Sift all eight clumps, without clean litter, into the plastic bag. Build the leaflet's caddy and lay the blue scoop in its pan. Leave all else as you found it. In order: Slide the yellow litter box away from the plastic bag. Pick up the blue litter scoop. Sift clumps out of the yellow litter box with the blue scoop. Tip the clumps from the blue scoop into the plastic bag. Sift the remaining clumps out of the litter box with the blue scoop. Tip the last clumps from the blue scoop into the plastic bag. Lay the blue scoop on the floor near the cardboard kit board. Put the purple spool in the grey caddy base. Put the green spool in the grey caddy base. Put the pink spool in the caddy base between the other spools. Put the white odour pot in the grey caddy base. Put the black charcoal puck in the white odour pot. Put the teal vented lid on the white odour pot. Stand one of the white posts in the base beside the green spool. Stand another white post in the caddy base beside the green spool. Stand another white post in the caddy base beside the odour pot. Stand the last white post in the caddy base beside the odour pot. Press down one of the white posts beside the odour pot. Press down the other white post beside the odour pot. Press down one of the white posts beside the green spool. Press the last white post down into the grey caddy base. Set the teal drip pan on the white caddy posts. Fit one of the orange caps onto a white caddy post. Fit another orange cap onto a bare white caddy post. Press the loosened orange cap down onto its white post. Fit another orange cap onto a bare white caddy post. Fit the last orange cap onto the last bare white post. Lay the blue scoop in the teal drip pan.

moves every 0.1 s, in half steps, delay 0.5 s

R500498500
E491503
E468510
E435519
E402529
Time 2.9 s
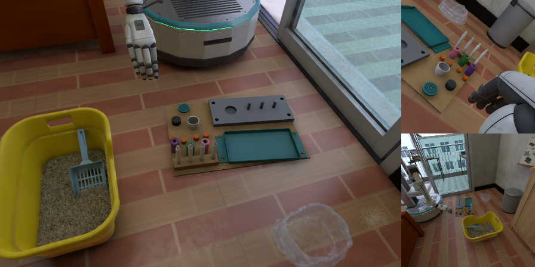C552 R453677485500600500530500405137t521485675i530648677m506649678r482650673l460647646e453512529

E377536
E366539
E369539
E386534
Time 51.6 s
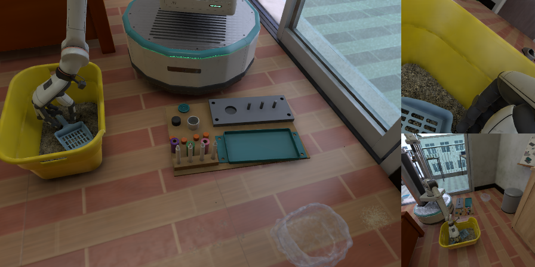C552 R370704423499600492411495454039t517518676i530577678m506580678r485557654l469563643e432549478

R497498503496494501500
R494498507494488500500
R493500511490484497500
R492500512488480496500
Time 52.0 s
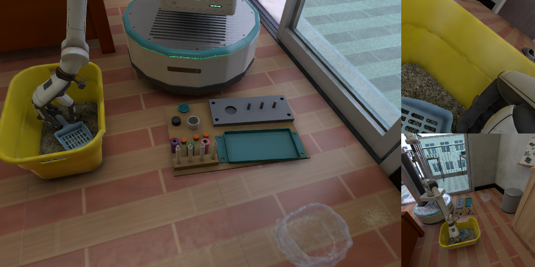C552 R370704423499600492411495454040t517518676i530577678m506580678r485557654l469563643e432549478

R490500512486478497500
R486500514485476495500
R490506512485476495500
R494522507488482496500
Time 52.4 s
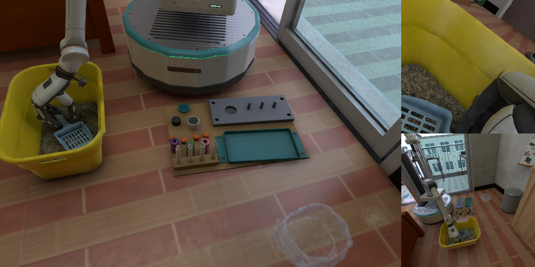C552 R369704423499599489414494449040t517518676i530577678m506580678r485557654l469563643e431549480

R501532502493490498500
R507528502
R508516504
hold
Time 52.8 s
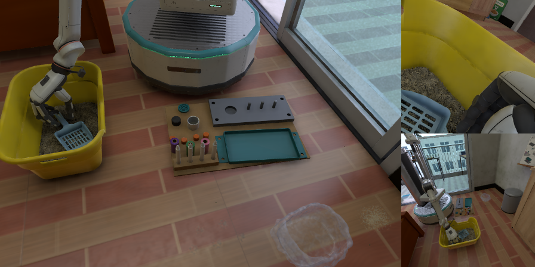C552 R367705426505598479425490434040t517518676i530577678m506580678r485557654l469563643e423553489

Rr500501501
R501500502
Rr500502502
hold
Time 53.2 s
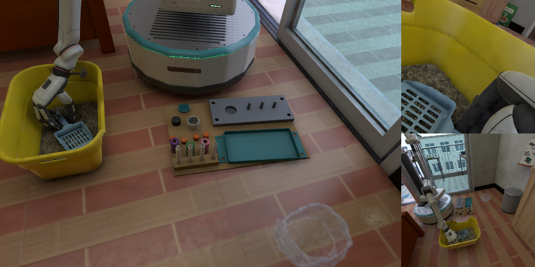C552 R368710426507597477428489431040t517518676i530577678m506580678r485557653l469563643e421559490

hold
hold
Rr500500499
Rr500499499
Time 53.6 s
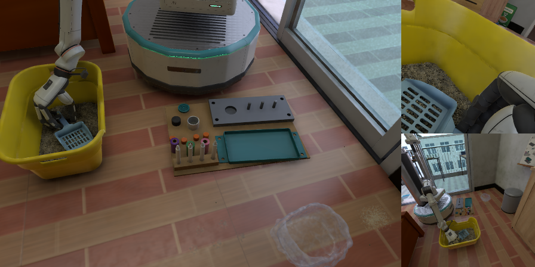C552 R368711427507597477428489431039t517518676i530577678m506579678r485557654l469563643e421560490

Rr500499499
Rr500499500
hold
Rr500500501
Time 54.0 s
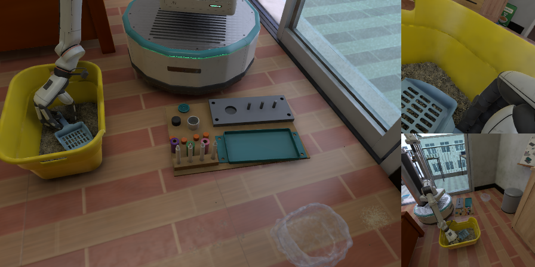C552 R368711427507597477428489431039t517518676i530577678m506579678r485558655l469563643e421560490

hold
Rr500501501
hold
Rr500502501
